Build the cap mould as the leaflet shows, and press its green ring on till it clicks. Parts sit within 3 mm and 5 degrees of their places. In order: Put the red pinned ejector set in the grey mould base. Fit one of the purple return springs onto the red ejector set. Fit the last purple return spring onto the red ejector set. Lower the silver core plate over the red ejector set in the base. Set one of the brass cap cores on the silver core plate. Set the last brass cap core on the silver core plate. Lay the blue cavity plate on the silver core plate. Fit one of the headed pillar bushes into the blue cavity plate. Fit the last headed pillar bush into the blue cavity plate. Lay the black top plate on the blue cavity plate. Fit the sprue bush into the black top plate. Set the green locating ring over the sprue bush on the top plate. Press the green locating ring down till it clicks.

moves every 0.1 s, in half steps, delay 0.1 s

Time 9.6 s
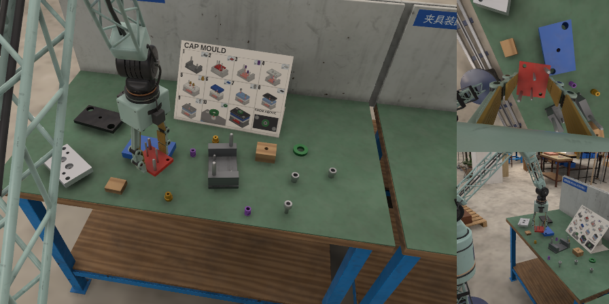C545 R448700450498600500564501577083e444514388

R589472521500538496500
R585474523501538497500
R584472521501536497500
R587472522501536497500
R589474523501538497500
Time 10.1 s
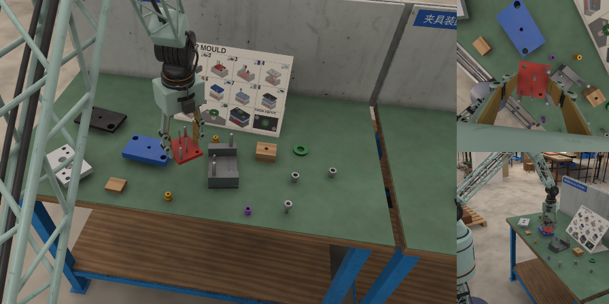C545 R472692456499600500587501549083e459514386

R594478523501538497500
R592488523501536497500
R582520522501534497500
R569552517503530496500
R544570512503526496500
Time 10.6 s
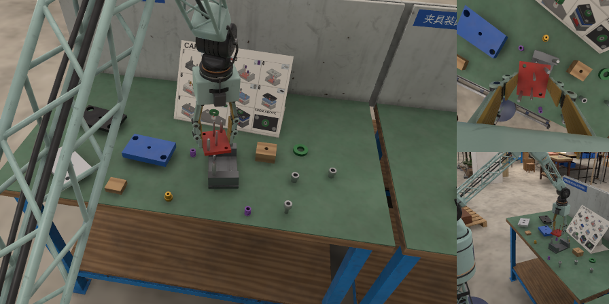C545 R496695462499600499599501517083e473521389

R520566504503520496500
R505554502503514496500
R500542500501510497500
R498526501
R497512499
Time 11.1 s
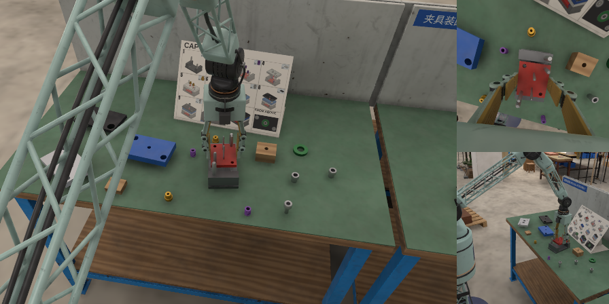C545 R499709463500600500600500504083e476531395

R499504498
hold
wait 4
R498500501
R498504501
R498506501
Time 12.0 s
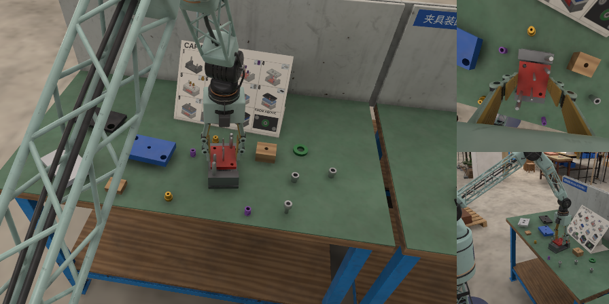C545 R499711463500600500600500504083e476532396

R500508500
R500508500
R500508500
R500506500
R500508500
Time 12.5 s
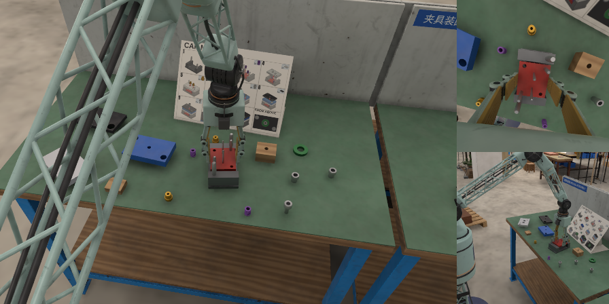C545 R498714463500600500600500504083e477534397

R500510500
R500510500
R499508498
R499508498
R500508500
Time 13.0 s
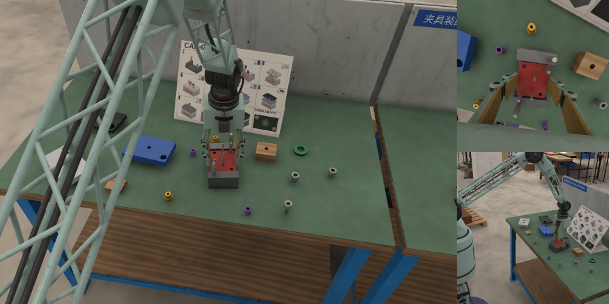C545 R498717463500600500600500504083e477536398

R500508500
R500508500
R500508500502500499500
R500508500
R500508500
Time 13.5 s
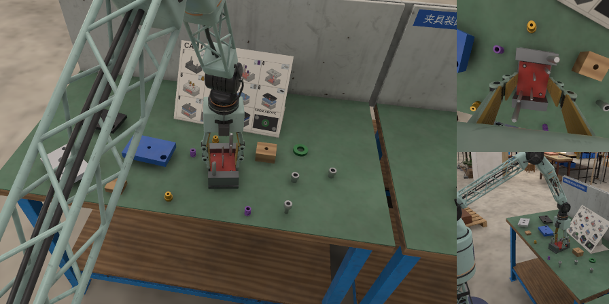C545 R498720463500600501600499504083e477538399

R500506500
R500504500
hold
hold
R500500500500500500513
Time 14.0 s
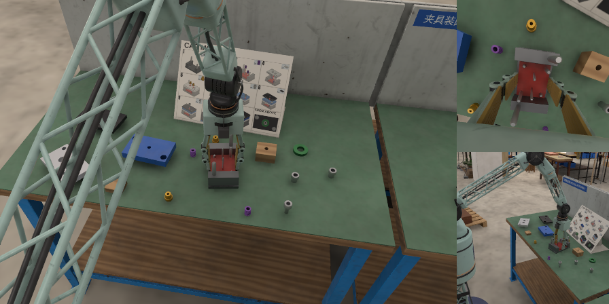C545 R499721463501600501600499504083e478539400

hold
hold
hold
hold
hold
